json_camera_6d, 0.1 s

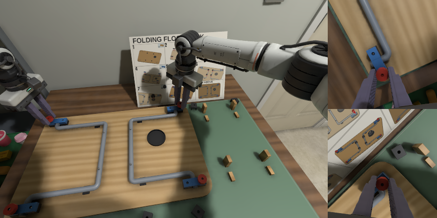R 70 -23 654, 0 66 75, 71 53 -46, 25. L -450 37 606, -1 66 75, -16 74 -66, 25. Base. Camera 538, 0 -67 -74
{"right": {"position": [0.070, -0.023, 0.654], "rotation": [0.700, -0.533, 0.475, 0.714, 0.527, -0.462], "gripper": 0.025}, "left": {"position": [-0.450, 0.037, 0.606], "rotation": [0.987, 0.124, -0.103, -0.161, 0.737, -0.657], "gripper": 0.025}, "base": [0.000, 0.000, 0.000]}

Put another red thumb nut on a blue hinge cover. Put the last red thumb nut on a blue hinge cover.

{"right": {"position": [0.070, -0.022, 0.655], "rotation": [0.701, -0.532, 0.476, 0.714, 0.526, -0.462], "gripper": 0.019}, "left": {"position": [-0.450, 0.037, 0.607], "rotation": [0.987, 0.123, -0.102, -0.160, 0.737, -0.657], "gripper": 0.019}, "base": [0.000, 0.000, 0.000]}
